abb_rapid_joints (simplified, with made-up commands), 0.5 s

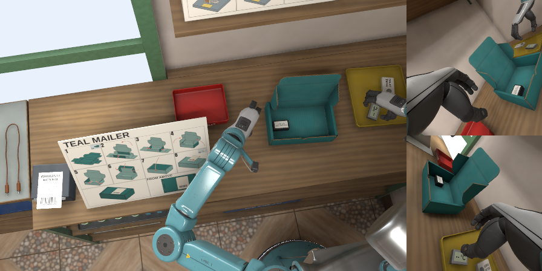R joints 91 62 -83 112 68 -48 19, 559 -223 918, 14 2 -99, 81 58 12, 49, tips 15 15 124, 21 79 125, 4 79 125. L joints 59 52 -33 117 63 -62 13, 563 194 989, 28 -20 -94, -76 55 -34, 47, tips 15 -16 124, 21 -78 125, 4 -78 125. Torso joints 230. Base. Camera 160 400 2196, 30 -5 -95, -17 -99 0
T_ROB_R: MoveAbsJ [91.4,61.9,-83.3,111.9,67.8,-48.5,19.5], v10, fine, tool0;
T_ROB_R: g_MoveTo 49.0;
T_ROB_R: Set_thumb [14.7,14.7,123.8];
T_ROB_R: Set_index [21.3,78.5,125.0];
T_ROB_R: Set_middle [3.9,78.9,125.0];
T_ROB_L: MoveAbsJ [58.6,52.2,-33.4,116.8,63.1,-62.4,12.5], v10, fine, tool0;
T_ROB_L: g_MoveTo 46.8;
T_ROB_L: Set_thumb [14.7,-15.8,124.3];
T_ROB_L: Set_index [21.0,-77.6,125.5];
T_ROB_L: Set_middle [4.2,-77.7,125.2];
Set_torso [229.8];
Set_base [0.0,0.0,0.0];

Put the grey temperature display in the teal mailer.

T_ROB_R: MoveAbsJ [89.3,55.4,-81.8,86.3,100.2,-54.3,-28.6], v300, fine, tool0;
T_ROB_R: g_MoveTo 51.4;
T_ROB_R: Set_thumb [14.7,14.0,123.9];
T_ROB_R: Set_index [21.3,79.5,125.0];
T_ROB_R: Set_middle [3.9,79.3,124.9];
T_ROB_L: MoveAbsJ [58.7,52.2,-33.4,116.8,63.1,-62.5,12.5], v10, fine, tool0;
T_ROB_L: g_MoveTo 46.6;
T_ROB_L: Set_thumb [14.8,-16.3,124.3];
T_ROB_L: Set_index [21.0,-77.3,125.5];
T_ROB_L: Set_middle [4.2,-78.1,125.2];
Set_base [-0.1,0.0,0.0];
